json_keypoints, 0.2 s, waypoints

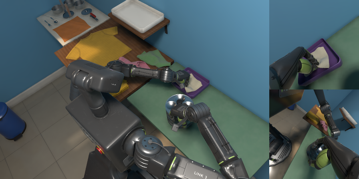R 280 -156 223, -1 -1 -100, 16 99 -1, 41, tips 15 19 124, 24 75 125, 6 74 126, -10 40 66, -21 39 60. L 590 58 41, 14 -2 -99, -99 10 -14, 0, tips 11 -38 125, 23 -46 124, 7 -51 126, -10 -43 56, -22 -42 51. Base. Camera -121 -529 1182, 33 55 -77, 72 -67 -18
{"right": {"points": [280.3, -154.6, 342.9, 274.8, -185.7, 223.2, 284.4, -125.9, 222.6], "thumb": [15.2, 18.8, 124.2], "index": [23.9, 74.7, 125.3], "middle": [6.4, 74.1, 125.7], "ring": [-9.8, 40.2, 65.9], "little": [-21.0, 39.4, 59.9]}, "left": {"points": [573.5, 60.4, 159.6, 579.8, 58.9, 39.3, 599.5, 57.0, 42.1], "thumb": [11.4, -37.5, 125.1], "index": [23.4, -45.5, 124.1], "middle": [6.8, -50.7, 126.4], "ring": [-10.1, -42.7, 56.0], "little": [-21.6, -41.5, 51.3]}, "base": [0.0, 0.0, 0.000]}

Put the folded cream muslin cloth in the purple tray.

{"right": {"points": [280.1, -154.4, 343.0, 274.6, -185.6, 223.3, 284.2, -125.9, 222.6], "thumb": [15.2, 18.9, 124.2], "index": [23.2, 74.5, 124.7], "ring": [-9.8, 40.2, 65.7], "little": [-21.2, 39.4, 59.6]}, "left": {"points": [573.2, 60.8, 159.6, 579.5, 59.4, 39.3, 599.3, 57.4, 42.1], "thumb": [15.5, -36.0, 122.6], "index": [24.0, -58.6, 125.1], "middle": [6.1, -60.8, 124.3], "ring": [-10.0, -41.1, 61.7], "little": [-20.7, -39.1, 56.4]}, "base": [0.0, 0.1, 0.000]}
